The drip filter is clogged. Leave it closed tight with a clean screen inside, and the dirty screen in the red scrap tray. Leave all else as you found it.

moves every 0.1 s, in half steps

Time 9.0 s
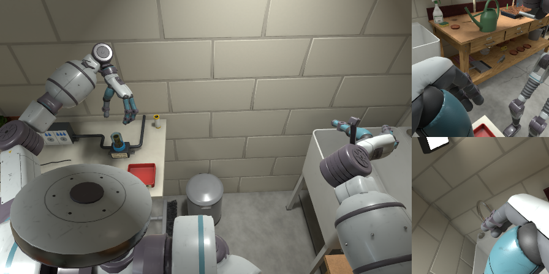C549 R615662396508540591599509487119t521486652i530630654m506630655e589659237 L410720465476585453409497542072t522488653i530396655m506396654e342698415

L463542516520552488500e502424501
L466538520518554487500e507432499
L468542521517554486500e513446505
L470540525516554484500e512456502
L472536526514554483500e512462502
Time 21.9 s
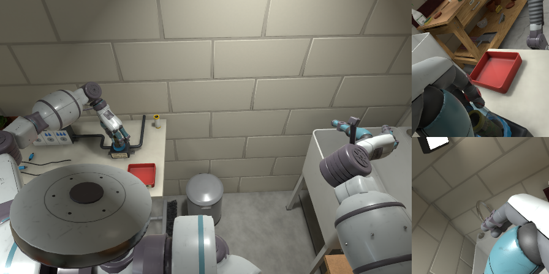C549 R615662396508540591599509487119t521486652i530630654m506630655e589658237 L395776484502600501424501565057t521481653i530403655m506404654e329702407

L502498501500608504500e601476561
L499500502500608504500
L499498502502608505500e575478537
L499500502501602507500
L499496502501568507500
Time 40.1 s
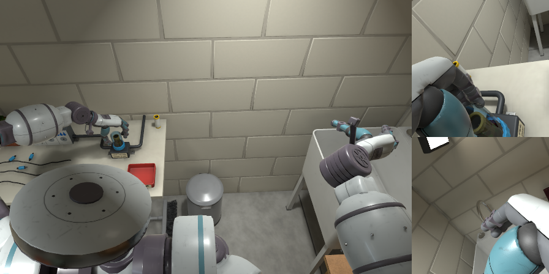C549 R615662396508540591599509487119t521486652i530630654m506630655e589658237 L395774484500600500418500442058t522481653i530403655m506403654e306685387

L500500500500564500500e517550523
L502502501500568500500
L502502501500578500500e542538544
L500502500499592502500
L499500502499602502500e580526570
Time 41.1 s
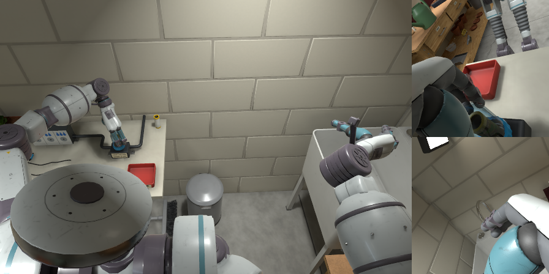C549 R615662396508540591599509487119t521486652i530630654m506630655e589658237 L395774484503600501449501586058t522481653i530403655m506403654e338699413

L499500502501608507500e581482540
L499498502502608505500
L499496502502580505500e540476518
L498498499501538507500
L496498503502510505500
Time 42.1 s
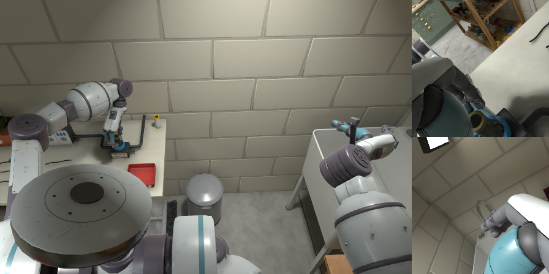C549 R615662396508540591599509487119t521486652i530630654m506630655e589659237 L395774484500600500522500597051t522478653i530407655m506406654e351695419

Lt499500500i500501500m500499500
Lt500490498i500507498m500500499
Lt502476494i500515496m500504498
Lt503464490i499523494m500511497
Li499523494
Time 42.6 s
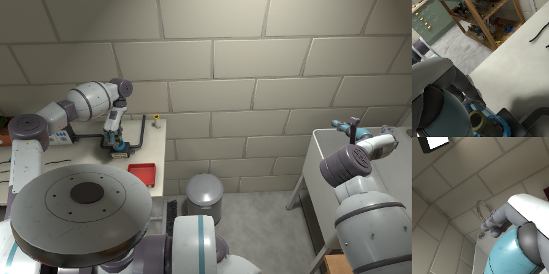C549 R615662396508540591599509487119t521486652i530630654m506630655e589659237 L395774485500600500522500597043t521473653i530409654m506412653e351695419

L498498499500486500500t504464490i499526494m500510498
L499498497500462500500i500526493
L499498497500434500500t505464489e475512491
L501498498500410500500
L501498498499396497500e433512468
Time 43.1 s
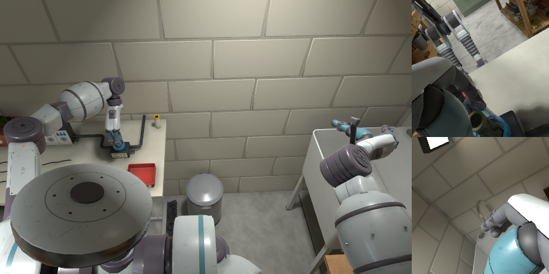C549 R615662396508540591599509487119t521486652i530630654m506630655e589659237 L395774485499600500479499598042t521474653i531410654m505413654e346697417

L499496497499392497500
L499496497499392497500e405504445
L501496498499392497500
L502494497501390498500e397490429
L502494497502390497500
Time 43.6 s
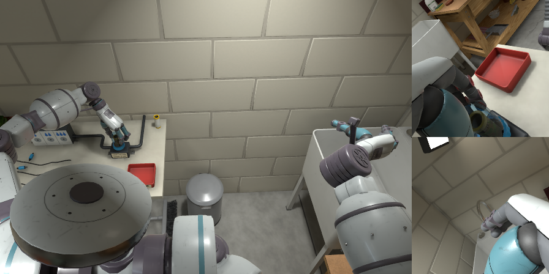C549 R615662396508540591599509487119t521486652i530630654m506630655e589659237 L395774485498600500407498537042t520474653i531410654m505413654e323698403

L502494497502398497500e415474427
L502494497502408497500
L504494497502416497500e452454450
L504494497502428497500
L504494497501440498500
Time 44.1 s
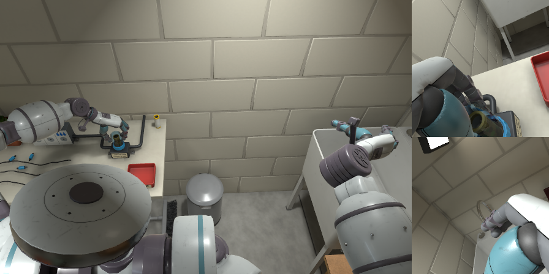C549 R615662396508540591599509487119t521486652i530630654m506630655e589659237 L395774484499600499409499458042t520474653i531410654m505413654e307688389

L503494499503446499500
L503494499503448499500t507463489m501509497
L504494497501450498500
L503496499500452500500e505462498
L503496499500452500500
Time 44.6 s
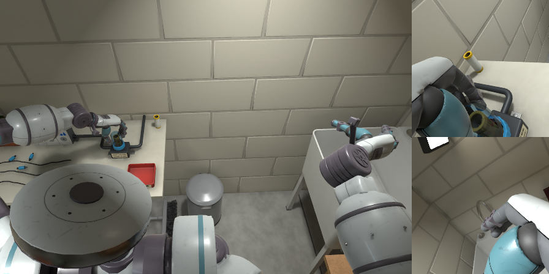C549 R615662396508540591599509487119t521486652i530630654m506630655e589658237 L395774484500600499439499421042t520474653i531410654m506413654e307677387

L504496497502452501500
L505496498502448501500
L505496498500442500500e509500509
L504496500502436501500t508463489
L504496500501428503500e524504527
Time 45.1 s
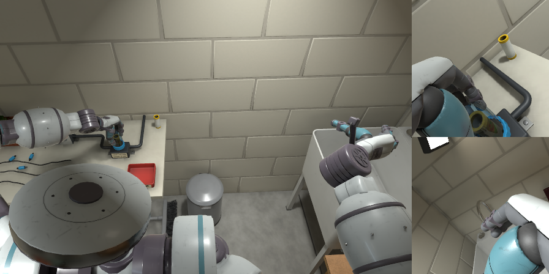C549 R615662396508540591599509487119t521486652i530630654m506630655e589658237 L395773484501600499485500401042t521474653i531410654m506413654e309676388

L504496500501414503500e544502545
L504496500501402503500e558496555
L503496502501396503500
L503496502499392502500e586506571
L503494502498392503500
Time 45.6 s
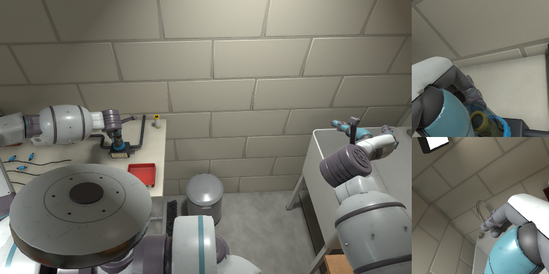C549 R615662396508540591599509487119t521486652i530630654m506630655e589658237 L395773484502600500567499425042t523474653i531410654m506413653e323677402

L503492502498392503500e592514565
L501494503500392504500e585516554
L500496500498402503500
L501498498498440503500
L501500498
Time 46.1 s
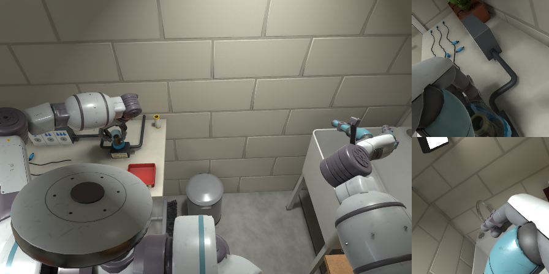C549 R615662396508540591599509487119t521486652i530630654m506630655e589658237 L395772485501600501600499500042t523474653i531410654m506413653e341683414

L501498498
Lt504463488
hold
hold
Rt500503501i500497501m500496500 L500490500
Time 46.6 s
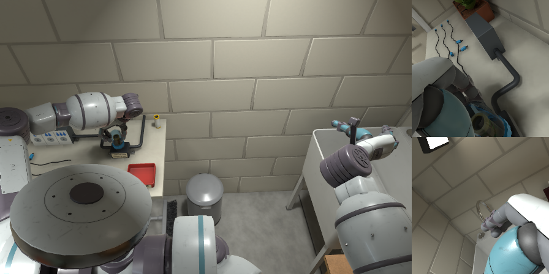C549 R615662396508540591599509487119t521486652i530630654m506630655e589658237 L395772485500600500600500501042t523473653i531409654m506413653e341683414

Rt500507501i500493501m500493500 L500474500
Rt500510501i500490501m500490500 L500452500e497470494
Rt500510500i500490500m500490500 L500432500t503464489e499454493
Rt500510500i500491500m500489500 L500420500e507432492
Rt500510500i500491500m500489500 L501422498e504434489
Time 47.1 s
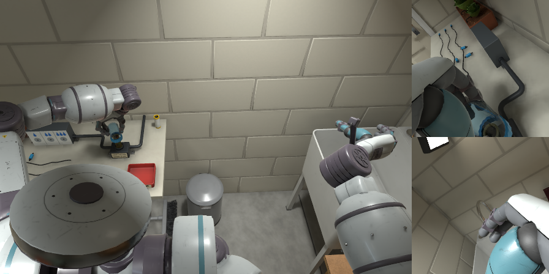C549 R615662396508540591599509487095t522500653i530615655m506616654e589658237 L395759485500600500600500501041t523473653i531409654m506413653e341673412

Rt500510500i500490500m500489500 L497434501498524499500e487448482
Rt500511500i500490500m500490500 L491456504498558499500e458458465
Rt500511500i500490500m500490500 L481482505501582498500e429478451
Rt500510500i500491500m500495500 L476484510506592497500e402502437
Rt500503500i500496500m500495500 L467498509509594491500e385522423
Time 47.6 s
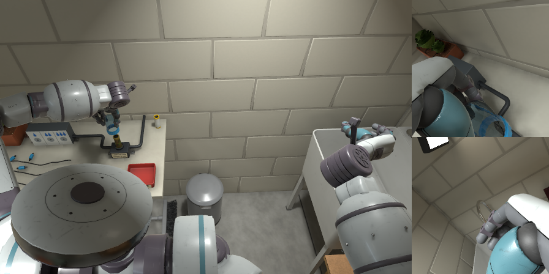C549 R615662396508540591599509487062t522517653i530599655m506600655e589659237 L392748486501600501587500451041t523473653i531409654m506413653e329665403

Rt500502500i500497500m500496500 L460500514513596484500e376532406
Rt500502500i500496500m500498500 L453504519514590478500e376542394
Rt501513498i500489498m500496499 L450510520514582471500e387552394
Rt500501500i500500499m500499500 L451506523511572467500t502464489e412548408
Ri500504500 L453514519509556468500
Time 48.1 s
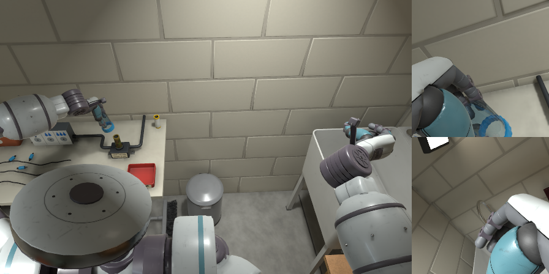C549 R615662396508540591599509487047t522525652i530591654m506595654e589659237 L382750491521598502527496404041t523473653i531409654m506413653e301675379

L456508521507542472500
L459512521506536473500
L461510522503534474500
L455516523501532473500
L448516528500530470500
